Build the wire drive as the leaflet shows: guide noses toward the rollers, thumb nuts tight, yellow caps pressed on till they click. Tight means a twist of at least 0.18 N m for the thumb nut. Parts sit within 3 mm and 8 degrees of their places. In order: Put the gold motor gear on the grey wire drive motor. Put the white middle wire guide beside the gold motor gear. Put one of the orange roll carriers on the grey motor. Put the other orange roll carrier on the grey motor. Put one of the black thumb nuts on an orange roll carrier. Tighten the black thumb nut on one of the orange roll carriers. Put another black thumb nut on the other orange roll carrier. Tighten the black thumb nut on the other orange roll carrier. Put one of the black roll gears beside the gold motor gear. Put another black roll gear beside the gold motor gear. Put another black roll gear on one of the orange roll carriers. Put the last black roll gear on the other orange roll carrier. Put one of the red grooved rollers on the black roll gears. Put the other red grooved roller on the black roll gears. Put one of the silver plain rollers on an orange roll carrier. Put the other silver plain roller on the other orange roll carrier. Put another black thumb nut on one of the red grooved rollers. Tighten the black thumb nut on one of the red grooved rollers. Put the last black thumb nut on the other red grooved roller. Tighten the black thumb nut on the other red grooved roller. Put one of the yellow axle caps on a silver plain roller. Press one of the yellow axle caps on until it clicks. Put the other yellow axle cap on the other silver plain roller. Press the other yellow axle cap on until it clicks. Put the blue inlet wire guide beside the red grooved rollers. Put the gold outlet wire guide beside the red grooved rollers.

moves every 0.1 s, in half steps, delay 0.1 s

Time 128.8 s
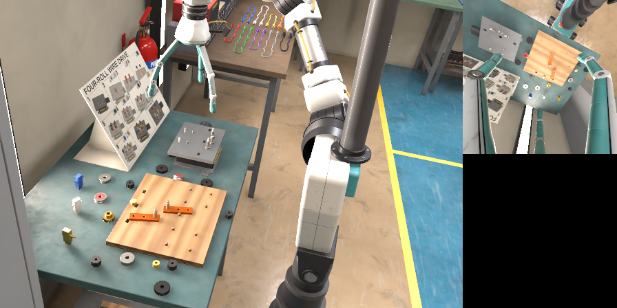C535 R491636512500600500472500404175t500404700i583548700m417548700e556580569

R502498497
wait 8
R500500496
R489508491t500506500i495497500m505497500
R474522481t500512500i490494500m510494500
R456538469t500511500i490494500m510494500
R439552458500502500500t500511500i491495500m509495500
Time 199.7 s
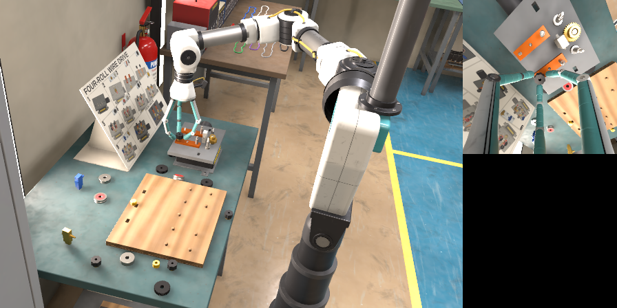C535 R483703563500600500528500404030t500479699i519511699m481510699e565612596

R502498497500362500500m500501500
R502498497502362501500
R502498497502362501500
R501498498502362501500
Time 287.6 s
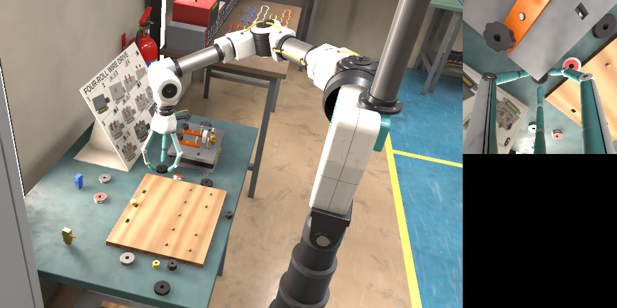C535 R472723545500600500503500400046t500471699i526514700m475515700e545621586

R501510498
hold
hold
R502498497m499500500
hold
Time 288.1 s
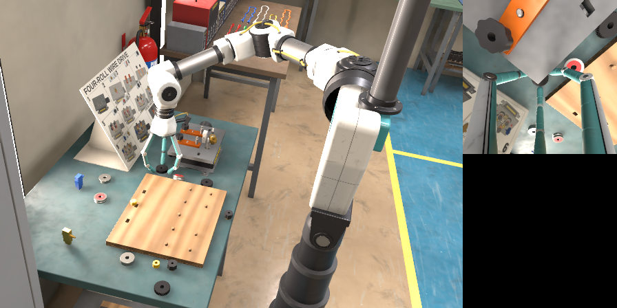C535 R472725545500600500503500400046t500471699i526514700m475515700e545620586

Ri500501500
Rt500504500i495498500m505497500
hold
Rt500504500i495497500m505497500
Rt500504500i495497500m505497500
Rt500504500i495497500m505497500
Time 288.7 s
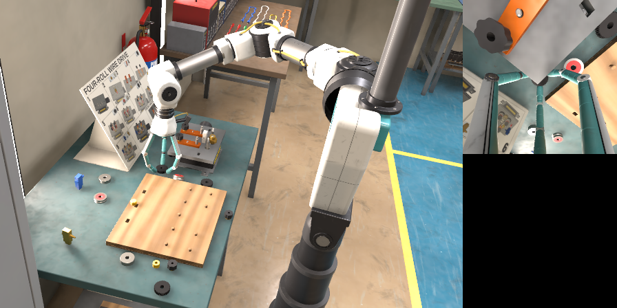C535 R472725545500600500503500400034t500476699i520511700m480511700e545620586

Rt500500501i499499499m501499499
Rt500505498i492496497m508496497
Rt500511497i486492495m514492495
Rt500514495i482490493m518489493
Ri482490494
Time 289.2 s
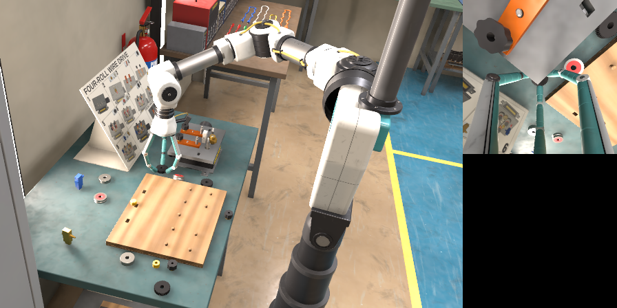C535 R472725545500600500503500400031t500477699i519511699m481511699e545620586

Rm518490494
hold
Rt500512497
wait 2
R501490498
R499482497
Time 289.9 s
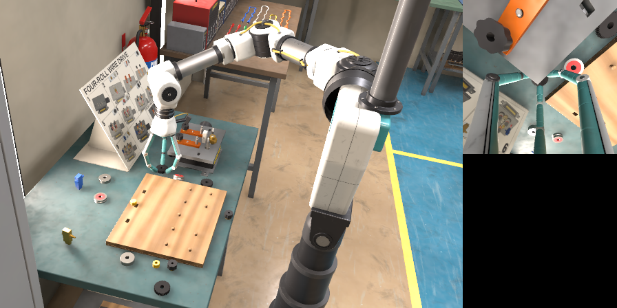C535 R472725545500600500503500400031t500478699i519511699m482511699e545620586

R496472500
R490466501
R487468501
R487472501
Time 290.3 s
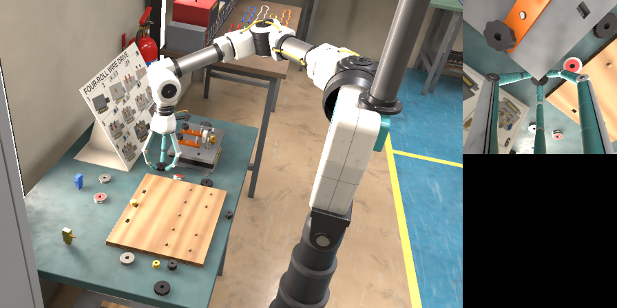C535 R471722545500600500503500400031t500478699i519511699m482511699e545619586

R490478501
R490478501
R494462501502492501500
R500440500502484501500
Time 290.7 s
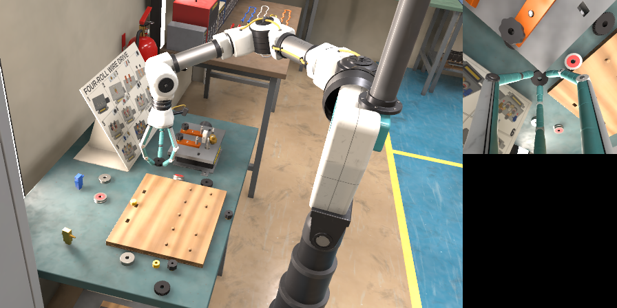C535 R469718546500600500503500400031t500478699i519511699m481511699e544618586

R512414503502470501500
R523400505501460498500
R537396509501454498500
R551398514501452498500
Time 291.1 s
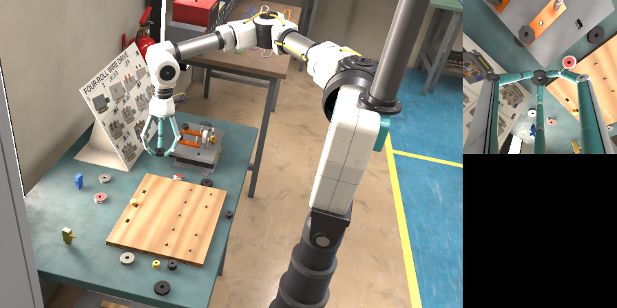C535 R470706547499600500517501401031t500478699i519511699m482511699e547613588

R566408519500450500500
R579418522500450500500
R591436525500450500500
R599454528501450498500e600484534
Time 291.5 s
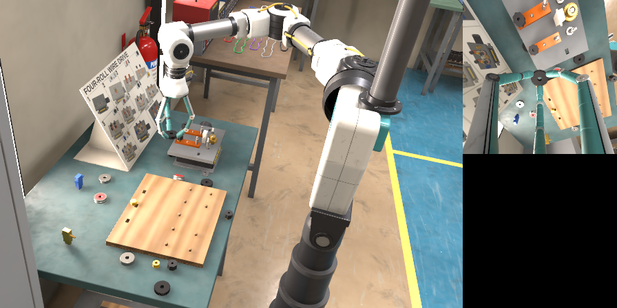C535 R479691550499600500543501410031t500478699i519511699m482511699e557607593

R604474531501450498500
R606494531499450497500
R599518528499452497500
R583538523499456497500
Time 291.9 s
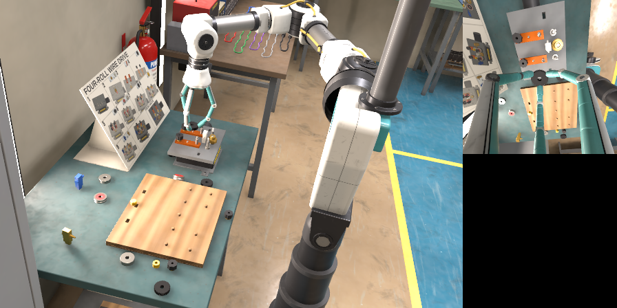C535 R498686556499600500570501428031t500478699i519511699m482511699e578606599

R558548516501466498500
R535548508501478498500
R516532501500488500500
hold
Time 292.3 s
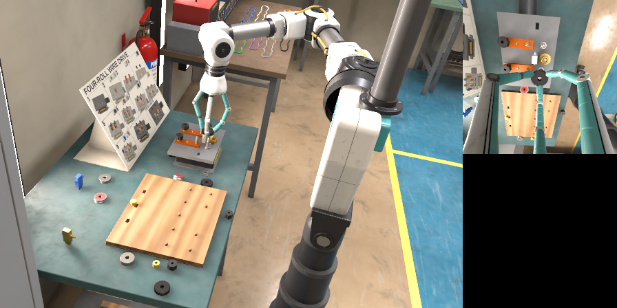C535 R507693559500600500581500442031t500478699i519511699m482511699e585609600

hold
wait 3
R501498498
R501500498
R501504498
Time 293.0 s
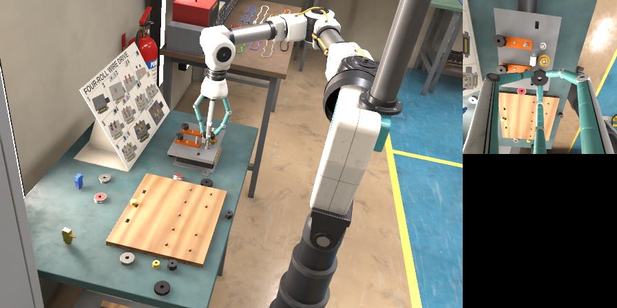C535 R508695559500600500582500443031t500478699i519511699m482511699e585610600

R501508498
R501510498
R502510497
R502510497
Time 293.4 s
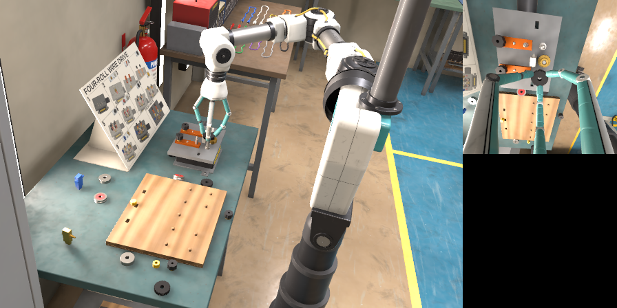C535 R508697559500600500582500443031t500478699i519511699m482511699e585610600

R502510497
R502510497
R501510498
hold
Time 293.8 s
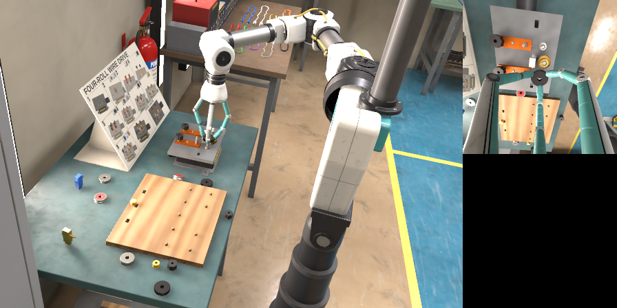C535 R508699559500600500582500443031t500478699i519511699m482511699e585611600

R499504497
R500504496
hold
R501504498
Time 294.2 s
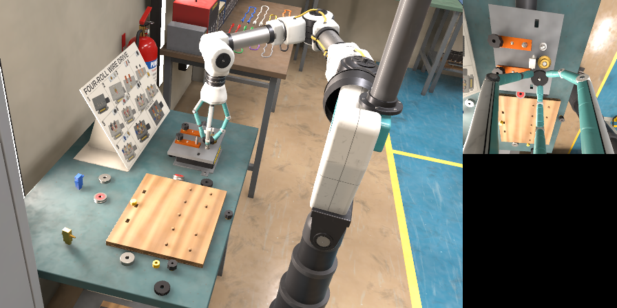C535 R508700559500600500582500443031t500478698i519511699m481511699e585611600

R501504498
R501506498
R502508497
R502510497
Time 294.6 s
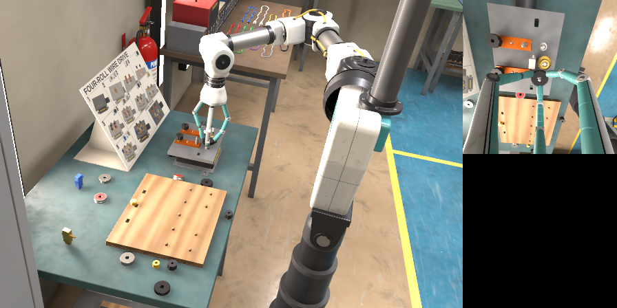C535 R508702559500600500582500443031t500478698i519511699m481511699e584611600

R502510497
R501510498
R501510498
R501510498
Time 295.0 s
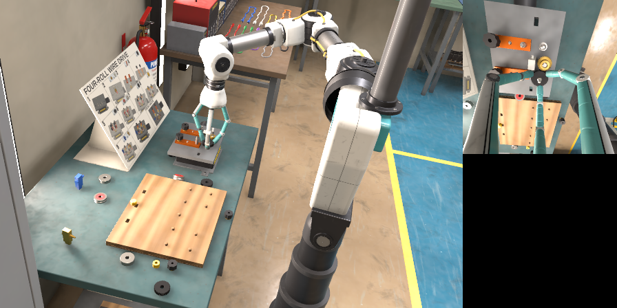C535 R508704559500600500582500443031t500478699i519511699m481511699e584612600

R501508498
hold
hold
hold
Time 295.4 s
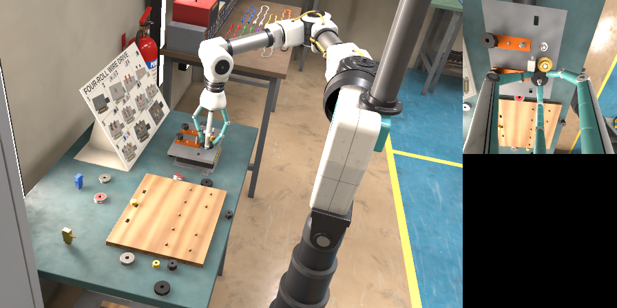C535 R508705559500600500582500443031t500478698i518511699m481511699e584612600

Rt500506498i491495497m509495497
Rt500501500i500500501m500500501
Rt500499500i501500500m499500500
Rt500498500i501501500m499501500
Rt500498500i502501499m499501499
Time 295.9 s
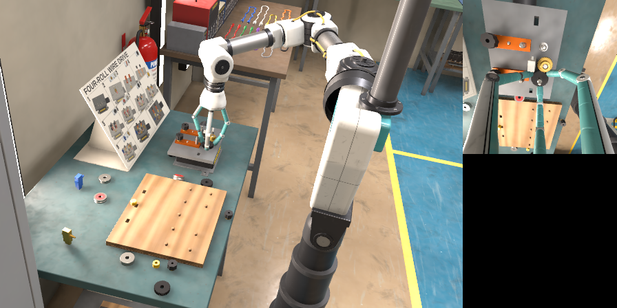C535 R508705559500600500582500443034t500476699i520512700m479512700e584612600

Rt500497500m498501500
Rt500496500i504502500m496502500
Ri504502500
Rt500498501
Rt500499501
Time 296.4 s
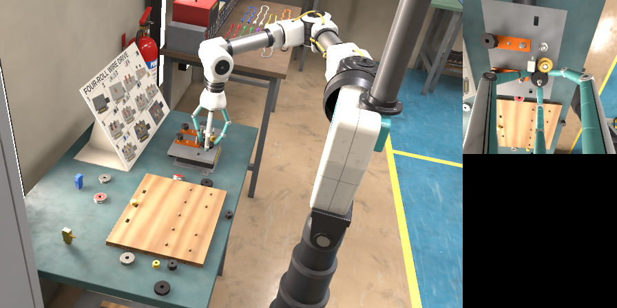C535 R508705559499600500582500443045t500472699i525515699m475515700e584613600

hold
Rt500498500
R500488496
R502468497
R499444483e500480500
R497428457500498500500t500501500
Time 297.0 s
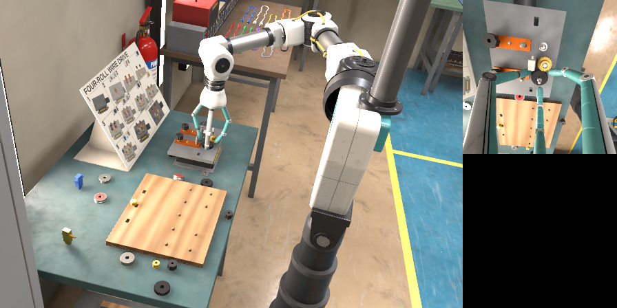C535 R508703559500600500582500443046t500470699i525515699m475515700e584612600

R491430422501494498500
R485446390501492498500
R482466369501490498500
R480484358500490500500
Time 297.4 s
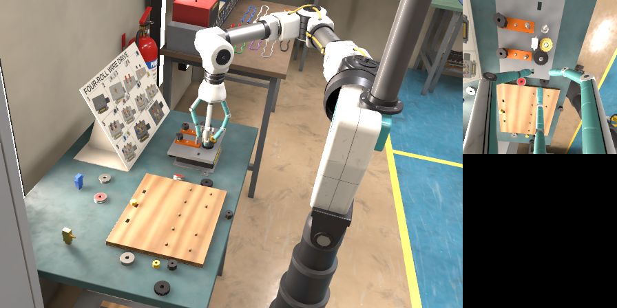C535 R505692544500600501585500447046t500471699i525515699m475515700e574608598

R482498355500490500500e385492464
R480504354500490500500e381494456
R482510355498492499500e377494444
R482516355498492499500
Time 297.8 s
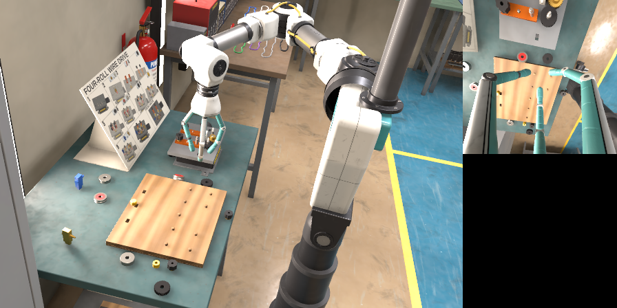C535 R502692523500600501587501451046t500471699i525515699m475515700e558607593

R481518357498490499500
R481522357499490502500
R481524357499490502500
R484526356499490502500
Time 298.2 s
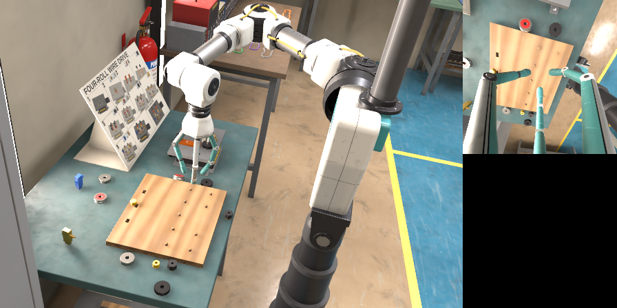C535 R498696497500600501590500456046t500471699i525515699m475515700e531608577

R483528358500490500500e400518397
R483530358500490500500
R481530359499490502500
R483532358499490502500
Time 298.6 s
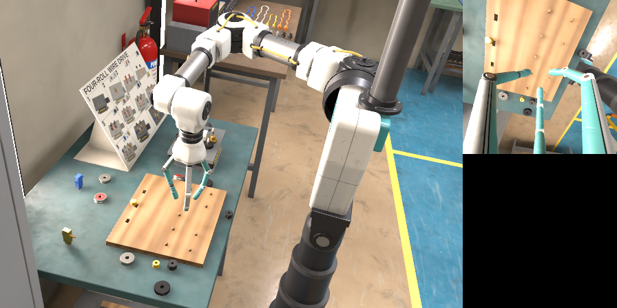C535 R495701474501600501592500461046t500471699i525515699m475515700e514612558

R481534359499490502500
R481538359499490502500
R483540360497490501500
R482542362497490501500
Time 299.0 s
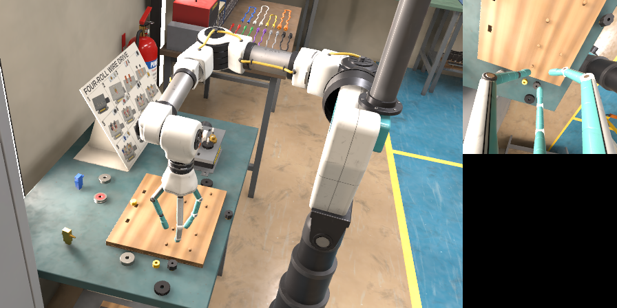C535 R491708452501600501594500467046t500471699i525515699m475515700e504617537

R484544370499492502500
R485544383499492502500
R490542405499494502500
R494538429
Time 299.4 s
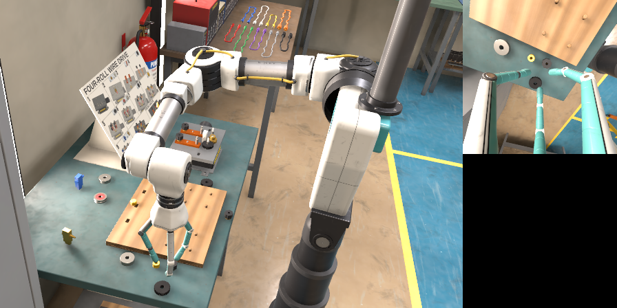C535 R489714434501600501596499471046t500471699i525515699m475515700e500622521

R496530455
hold
hold
hold
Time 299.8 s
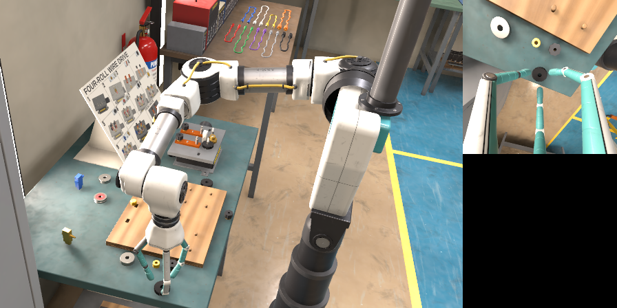C535 R488719426500600500596500472046t500471699i525515699m475515700e499626512

hold
hold
hold
R500500500
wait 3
R501506498
R500514500e499500497
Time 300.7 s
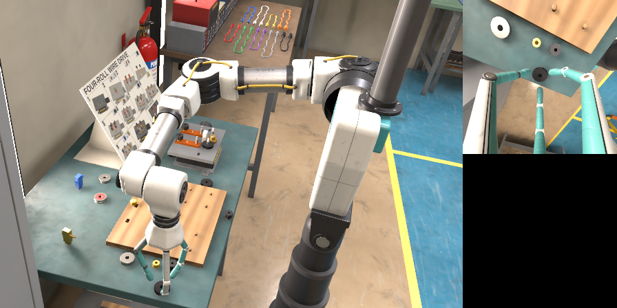C535 R488719426500600500596500472046t500471699i525515699m475515700e499626512

R500522500e500506496
R500524500
R501520498
R502516497
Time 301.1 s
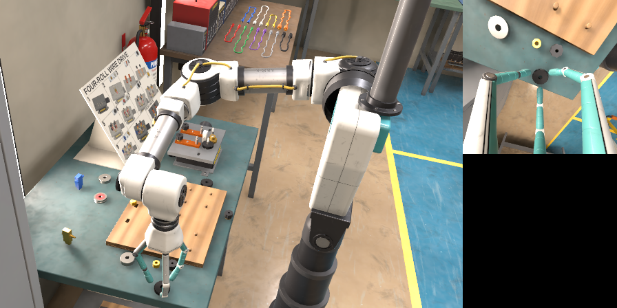C535 R488722427500600500596500472046t500471699i525515699m475515700e499627512

R501510498
hold
hold
hold
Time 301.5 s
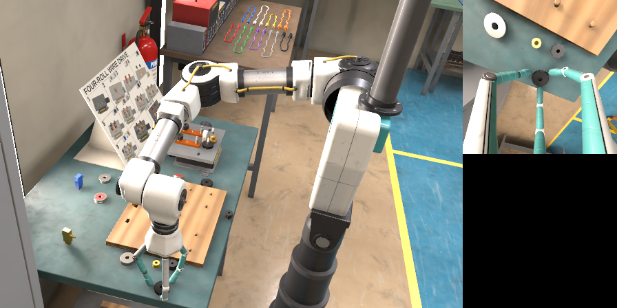C535 R488725427500600500596500472046t500471699i525515699m475515700e500628511

Rt500502500i499499500m502498500
Rt500504500i497498500m504497500
Rt500504500m504497500
Rt500504500i497498500m504498500
Rt500504500i497498500m504498500
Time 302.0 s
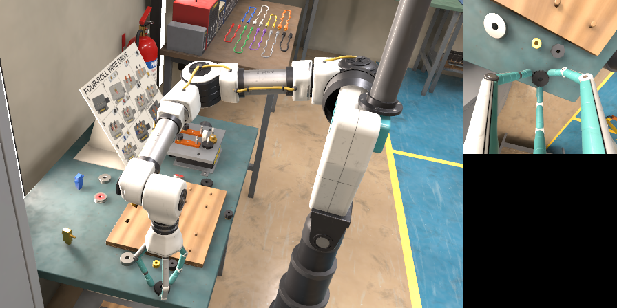C535 R487725427500600500596500472039t500475699i523513699m478512699e500628512

Rt500504500i497498500m505498500
Rt500504500i501501500m501500500
Rt500503499i496498499m505497498
Rt500508498i488493497m512493496
Rt500510496i484490495m516490494
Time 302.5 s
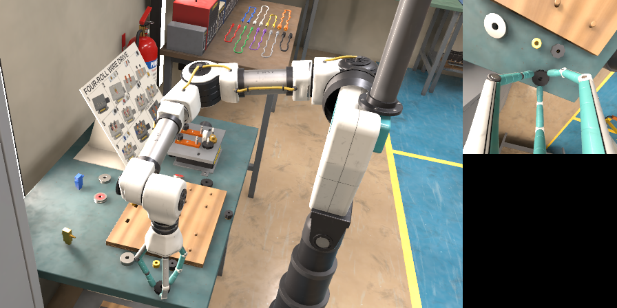C535 R487725427500600500596500472034t500479699i522513699m480512700e500628512

Rt500508497i488493496m513493496
hold
Ri488493496
Rt500509498m513493496
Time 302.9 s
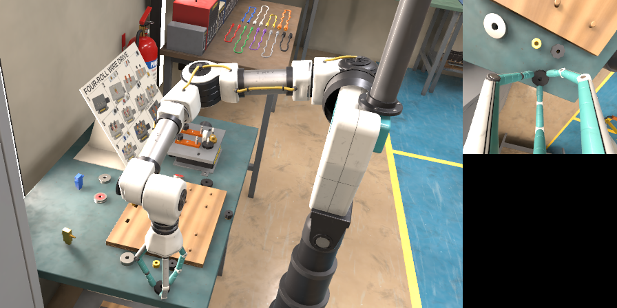C535 R487725427500600500596500472031t500479699i520511699m481511699e500628512

Ri487493496m514493496
hold
Rm514492496
R503488502t500510497i486492495m515492495
R503472509
R507454530502498501500i485492495
R510442561502494501500t500511497m516491495
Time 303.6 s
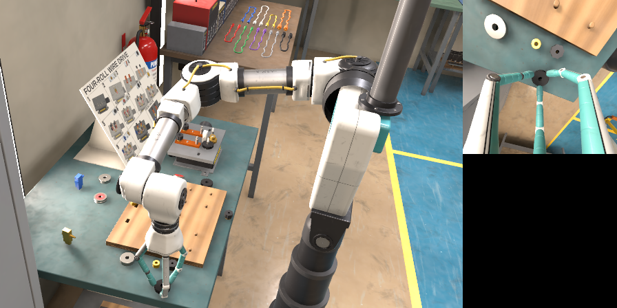C535 R488723427500600500596500472031t500479699i520511699m481511699e500628512

R517438592500490500500i484491495m517491495
R519440615500488500500t500512497i483491494m518491494
R522444628500486500500
R521448633501484498500
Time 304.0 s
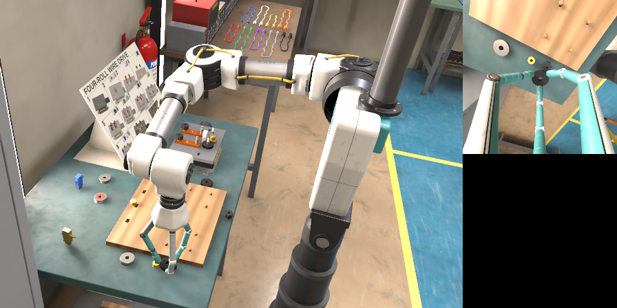C535 R490714440500600500597500476031t500479699i520511699m481511699e501621526

R523454634501484498500
R523456634501486498500
R523460634501486498500
R523462634501486498500e577466621
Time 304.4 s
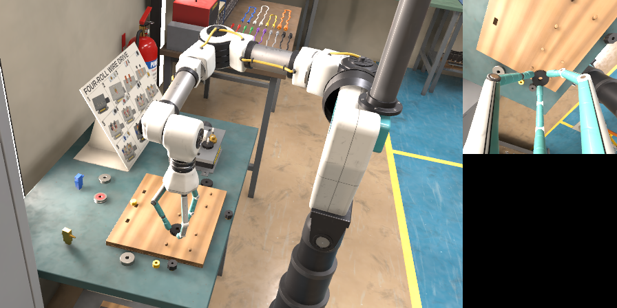C535 R493706465499600500599500485031t500480699i520512699m481511699e511613553

R523464634501484498500
R523466637503484499500
R523468637503486499500
R523470637503486499500
